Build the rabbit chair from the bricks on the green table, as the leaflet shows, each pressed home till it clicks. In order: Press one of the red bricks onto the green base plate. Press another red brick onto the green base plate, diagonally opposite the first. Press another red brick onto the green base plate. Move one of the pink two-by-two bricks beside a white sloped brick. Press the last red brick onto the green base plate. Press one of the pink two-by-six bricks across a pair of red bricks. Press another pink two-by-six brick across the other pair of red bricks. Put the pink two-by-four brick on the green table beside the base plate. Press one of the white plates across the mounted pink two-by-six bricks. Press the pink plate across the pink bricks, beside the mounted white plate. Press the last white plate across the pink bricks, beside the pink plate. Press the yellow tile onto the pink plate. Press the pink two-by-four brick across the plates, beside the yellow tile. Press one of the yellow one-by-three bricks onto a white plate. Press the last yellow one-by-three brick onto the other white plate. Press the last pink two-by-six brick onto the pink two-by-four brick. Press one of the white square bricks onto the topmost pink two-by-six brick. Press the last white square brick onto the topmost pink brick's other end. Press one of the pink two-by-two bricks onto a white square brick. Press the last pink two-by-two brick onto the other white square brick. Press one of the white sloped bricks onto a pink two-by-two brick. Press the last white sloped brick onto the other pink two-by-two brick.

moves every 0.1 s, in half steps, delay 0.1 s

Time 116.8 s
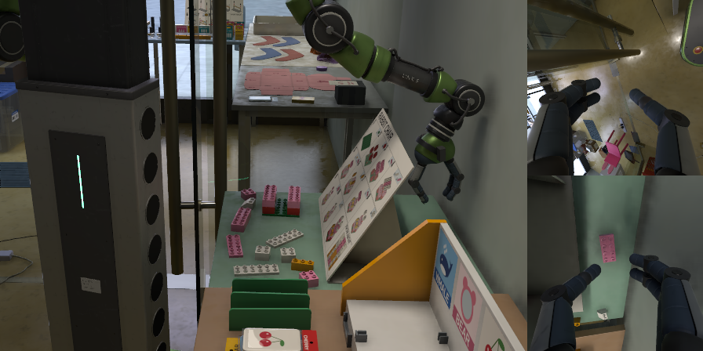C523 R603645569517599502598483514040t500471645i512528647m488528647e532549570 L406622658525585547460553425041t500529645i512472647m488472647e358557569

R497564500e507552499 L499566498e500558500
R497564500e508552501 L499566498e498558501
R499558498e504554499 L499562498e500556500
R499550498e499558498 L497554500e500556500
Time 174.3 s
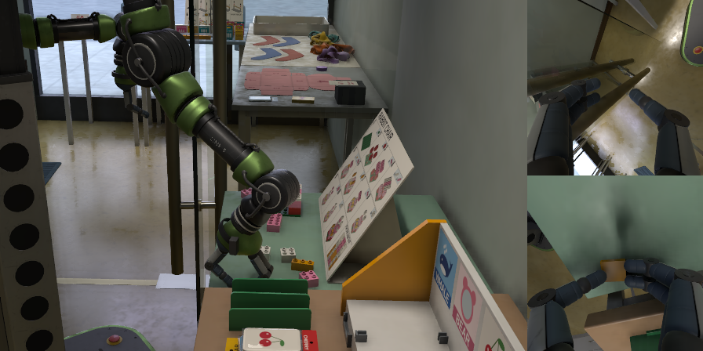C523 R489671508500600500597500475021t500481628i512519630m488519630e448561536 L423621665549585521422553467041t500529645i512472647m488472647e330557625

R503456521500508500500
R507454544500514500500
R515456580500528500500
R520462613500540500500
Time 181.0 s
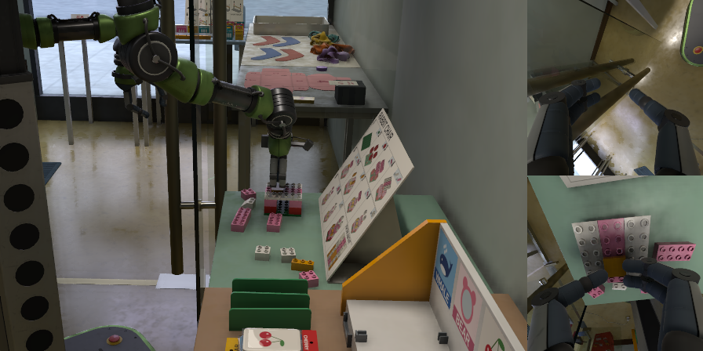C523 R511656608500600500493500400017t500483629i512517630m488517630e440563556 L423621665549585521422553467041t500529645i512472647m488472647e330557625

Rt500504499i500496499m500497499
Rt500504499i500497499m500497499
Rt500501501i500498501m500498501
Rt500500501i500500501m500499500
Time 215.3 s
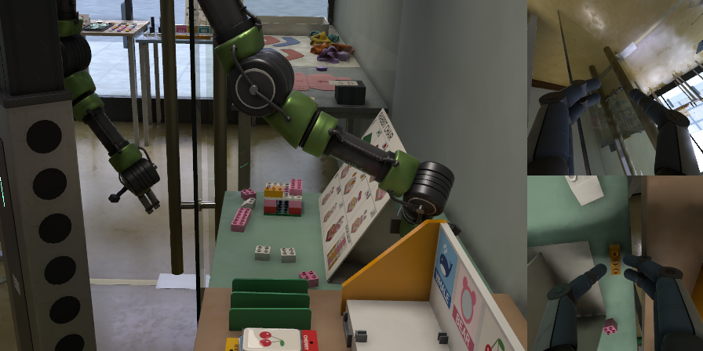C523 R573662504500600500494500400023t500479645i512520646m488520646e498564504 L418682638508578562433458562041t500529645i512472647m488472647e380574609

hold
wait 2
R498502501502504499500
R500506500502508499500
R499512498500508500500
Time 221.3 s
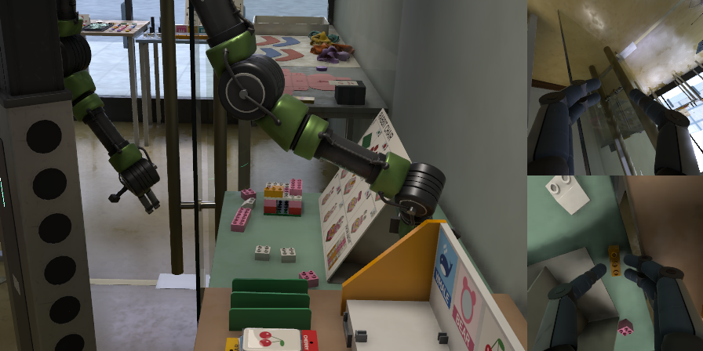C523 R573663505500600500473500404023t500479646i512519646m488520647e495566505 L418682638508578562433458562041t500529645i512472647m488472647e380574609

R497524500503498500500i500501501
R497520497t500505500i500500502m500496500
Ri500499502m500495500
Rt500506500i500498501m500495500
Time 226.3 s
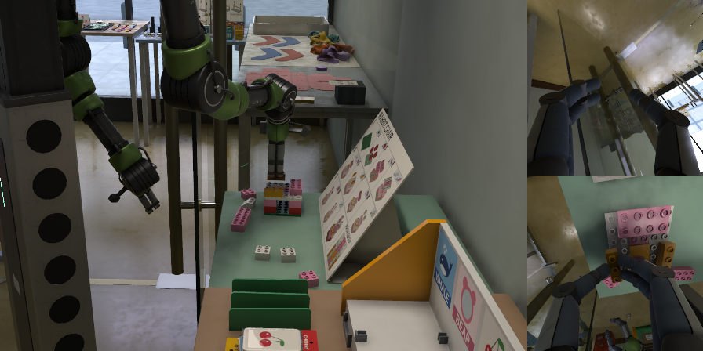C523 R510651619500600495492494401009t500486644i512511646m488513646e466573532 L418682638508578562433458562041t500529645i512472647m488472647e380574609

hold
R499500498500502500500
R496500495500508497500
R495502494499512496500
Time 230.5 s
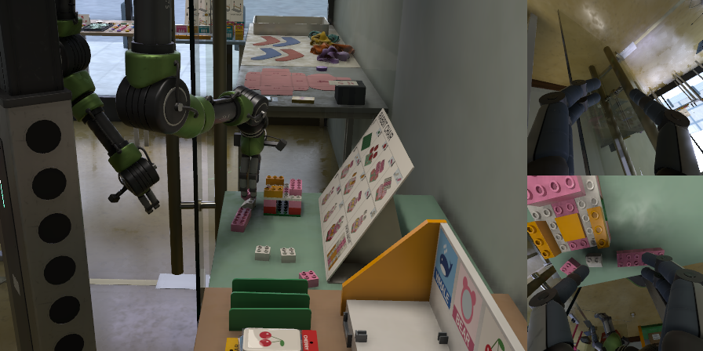C523 R492654592500600500483500401074t500454645i512545646m488545647e448574501 L418682638508578562433458562041t500529645i512472647m488472647e380574609

R476550457
R488530481
R496516493
hold
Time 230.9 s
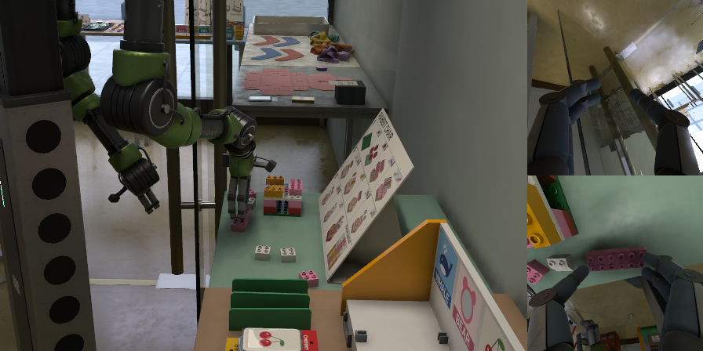C523 R488662585500600500482500402074t500454645i512545646m488545647e446573497 L418682638508578562433458562041t500529645i512472647m488472647e380574609

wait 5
R500500500
hold
hold
R499506498
R499510498
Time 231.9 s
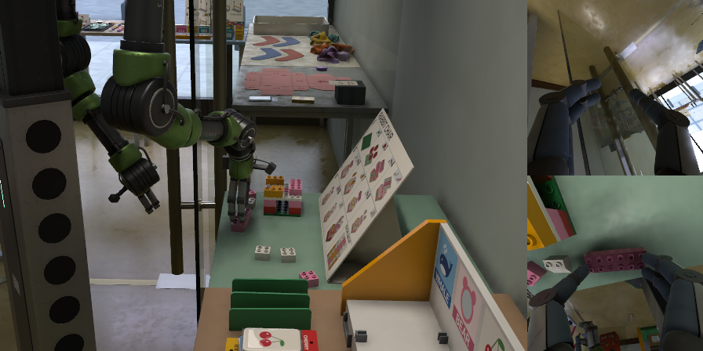C523 R488662585500600500482500402074t500454645i512545646m488545647e447573498 L418682638508578562433458562041t500529645i512472647m488472647e380574609

R499512498
R500510500
hold
hold
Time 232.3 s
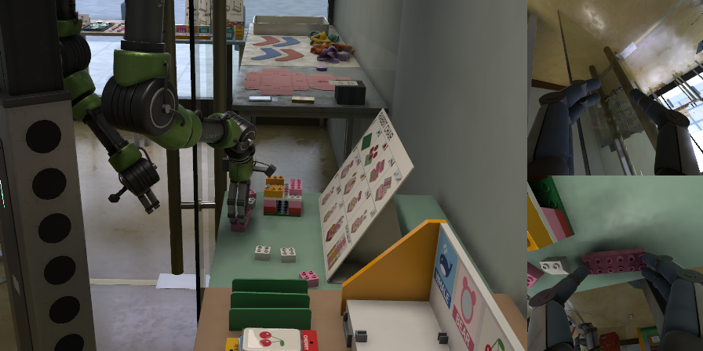C523 R488664585500600500482500402075t500454645i512545646m488546646e447573498 L418682638508578562433458562041t500529645i512472647m488472647e380574609

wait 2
Rt500504500i500495500m500495500
Rt500505500
Ri500494500m500495500
Rt500505500m500495500
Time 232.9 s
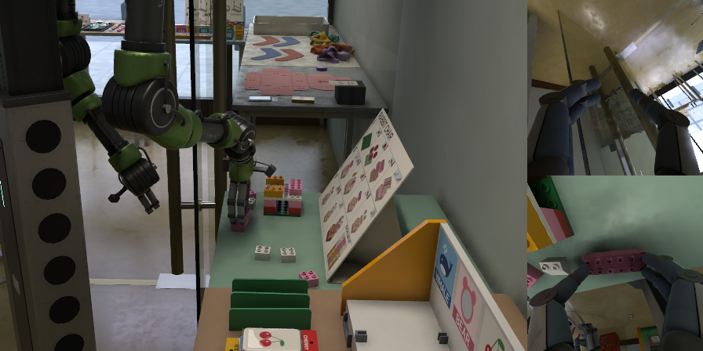C523 R488664585500600499482500402072t500456645i512545646m488545646e447573498 L418682638508578562433458562041t500529645i512472647m488472647e380574609

Rt500505500i500494501m500494500
R500504500t500505500
Rt500505500i500499501
Rt500505500m500499500
Rt500501500
Rt500508499i500493500m500493500
Rt500516497i500486499m500486499
Rt500521495i500482498m500482498
Rt500521496
hold
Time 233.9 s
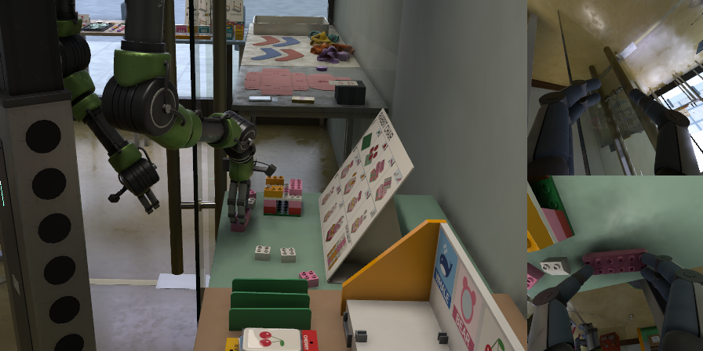C523 R488663585500600499482499402067t500460645i512544646m488544646e447573498 L418682638508578562433458562041t500529645i512472647m488472647e380574609

hold
R499490498
R500472500
R508438512501496502500
R518408527501494502500
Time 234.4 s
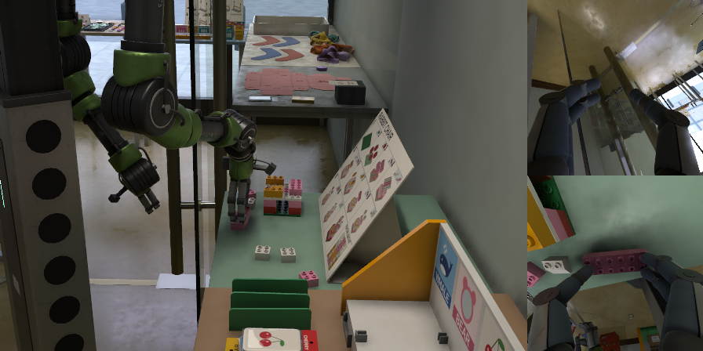C523 R488660585500600500482500402067t500460645i512544646m488544646e446573497 L418682638508578562433458562041t500529645i512472647m488472647e380574609

R538392546500492500500
R558392563500490500500
R586410573500490500500
R607432573500490500500
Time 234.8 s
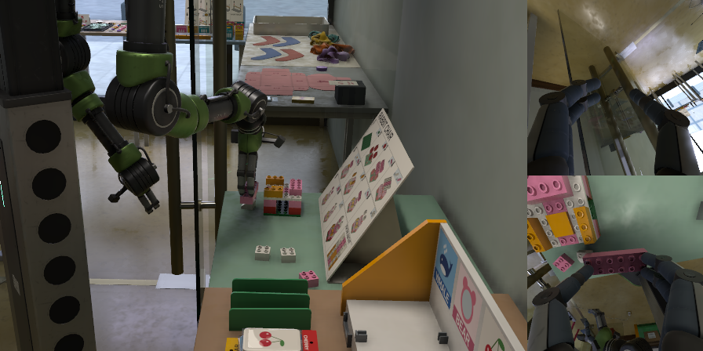C523 R495645592500600500487500401067t500460645i512544646m488544646e448574501 L418682638508578562433458562041t500529645i512472647m488472647e380574609

R622460569
R625480563497494500500
R610500550
R587512538497496500500
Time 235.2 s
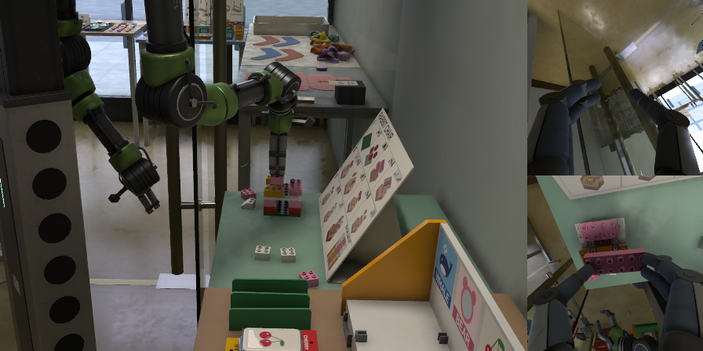C523 R513639604499600499491499400067t500460645i512544646m488544646e457575516 L418682638508578562433458562041t500529645i512472647m488472647e380574609

R555522521
R529526512
R510520502
hold
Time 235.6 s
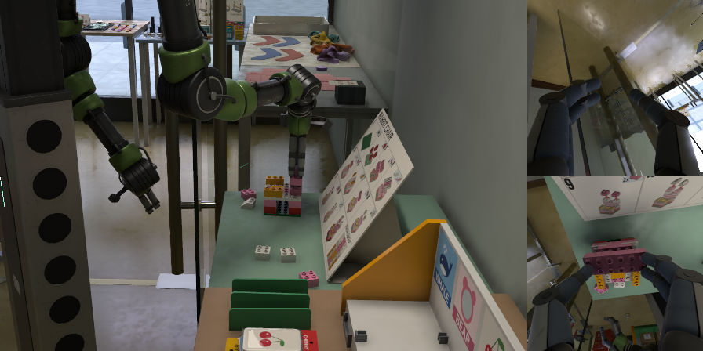C523 R523642608499600498492498400067t500460645i512544646m488544646e466574526 L418682638508578562433458562041t500529645i512472647m488472647e380574609

hold
hold
R497502497500500497500
R495506497502498496500
R495508497
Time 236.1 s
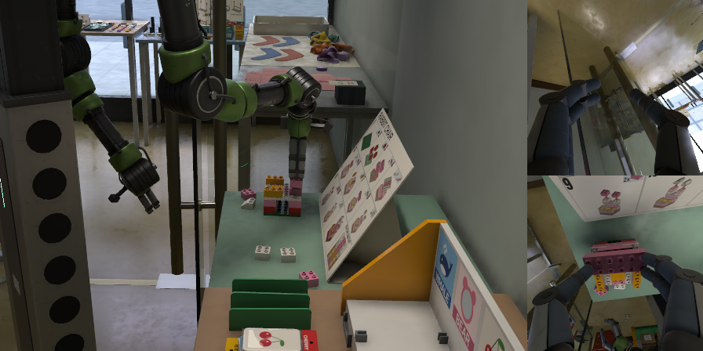C523 R523643607500600498492498400067t500460645i512544646m488544646e466574526 L418682638508578562433458562041t500529645i512472647m488472647e380574609

R497508497
R499506498
R500506500
R501504502
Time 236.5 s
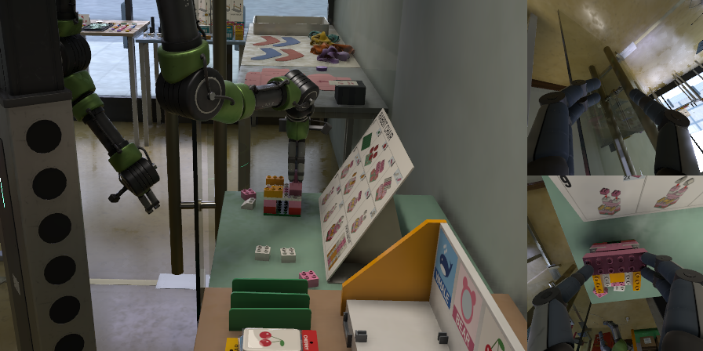C523 R523645607501600499493499400067t500460645i512544646m488544646e465574526 L418682638508578562433458562041t500529645i512472647m488472647e380574609

R501502502
R501502502
R501506502
R499514498
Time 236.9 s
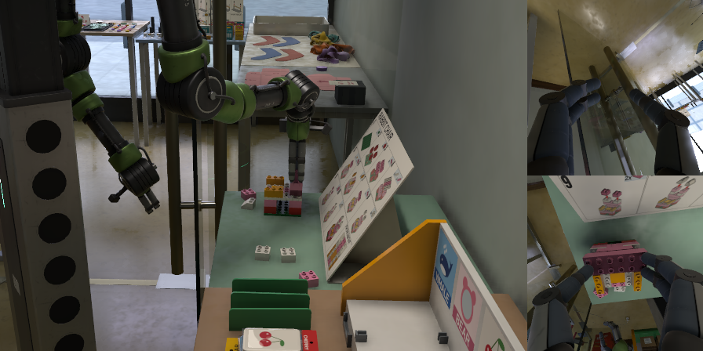C523 R523645608501600499493499400067t500460645i512544646m488544646e466574526 L418682638508578562433458562041t500529645i512472647m488472647e380574609

R495524494
R493532492
R492540491
hold
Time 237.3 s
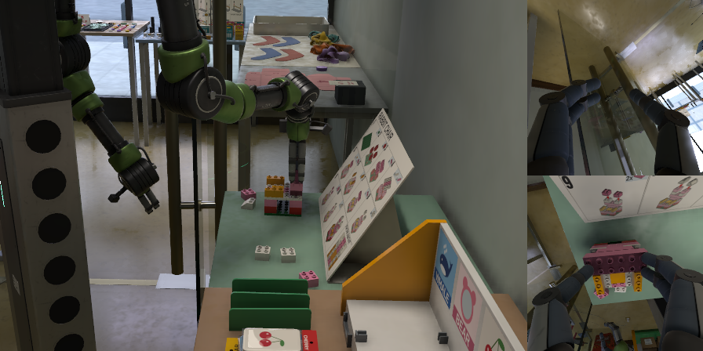C523 R523646608502600500493500400067t500461645i512544646m488544646e466574526 L418682638508578562433458562041t500529645i512472647m488472647e380574609

hold
R495520494
R496508495
R496506495
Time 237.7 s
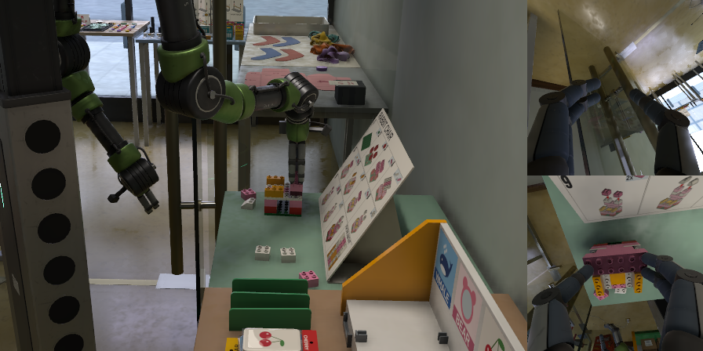C523 R523646608502600499493499400067t500460645i512544646m488545646e466574526 L418682638508578562433458562041t500529645i512472647m488472647e380574609

R496506495500500503500
hold
hold
hold
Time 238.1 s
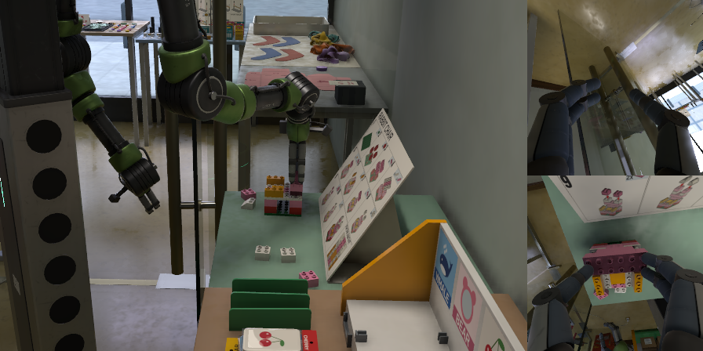C523 R523646608501600499493499400067t500460645i512544646m488545646e466574526 L418682638508578562433458562041t500529645i512472647m488472647e380574609

R496504495t500518497i500484499m500484499
Rt500508499i500491500m500491500
R496502495t500497501i500499501m500499501
Rt500493501i500502501m500502501
Rt500492501
R497500497t500491500i500503500
R496486495t500494499i500503500m500502500
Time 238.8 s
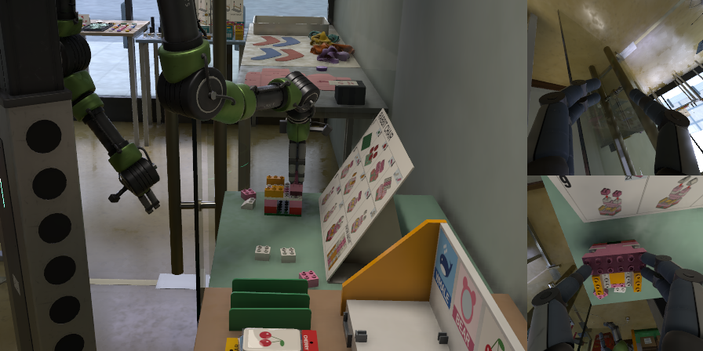C523 R523646607501600499493499400073t500454646i512544647m488545647e466574526 L418682638508578562433458562041t500529645i512472647m488472647e380574609

R496472493500494500500t500498499i500503500m500502500
R495464486503480500500t500501500m500501500
R493468474503464500500t500502500i500499500
R493484461503442500500i500499500m500499500
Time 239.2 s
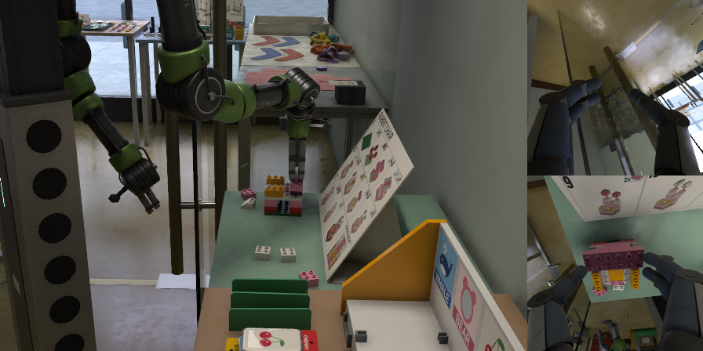C523 R523643607501600499496499400079t500451645i512547647m488547647e465574525 L418682638508578562433458562041t500529645i512472647m488472647e380574609

R492498451503428497500
R492512446503416497500
R492520443505412496500t500505500i500496500m500496500
R495524443503410495500t500512500i500488500m500488500
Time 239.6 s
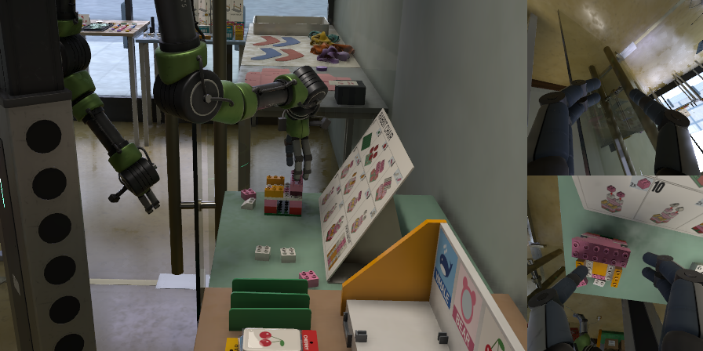C523 R522641600502600501531500405077t500452645i512546647m488546647e464574523 L418682638508578562433458562041t500529645i512472647m488472647e380574609

R497526442505410493500t500512500i500488500m500488500
R498530443503412492500t500512500i500488500m500488500
R501532443502412490500t500501500i500499500m500499500
R505534445501412489500t500506499i500495499m500495499
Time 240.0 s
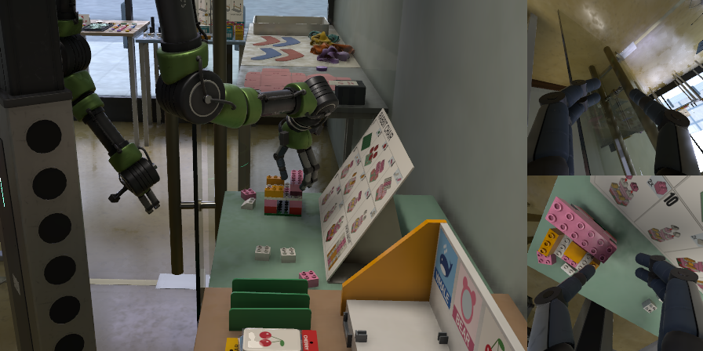C523 R521646591504600505572500431054t500464645i512535647m488535647e465574522 L418682638508578562433458562041t500529645i512472647m488472647e380574609

R506534447499412487500t500503500i500496500m500496500
R506536447498412486500t500505500i500495500m500495500
R506534447498412483500t500501500i500499500m500499500
R505532445497412481500t500509498i500494499m500494499
